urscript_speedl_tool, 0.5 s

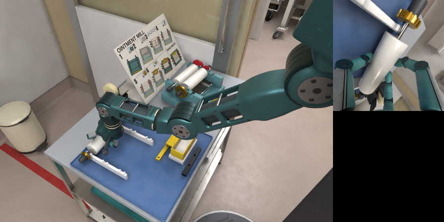R -270 769 611, -56 76 33, -65 -65 39, 45, tips 0 -48 153, 19 11 147, -19 11 148. Base. Camera 825, 0 72 70, 100 0 0

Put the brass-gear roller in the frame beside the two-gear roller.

speedl(in_tool([0.001, 0.069, -0.084, 0.00, 0.00, 0.00]), a=5)
rq_move(204)
set_thumb([0.000, 0.000, 0.000])
set_index([0.005, -0.004, 0.002])
set_middle([-0.006, -0.004, 0.001])
set_base([0.000, 0.000, 0.000])
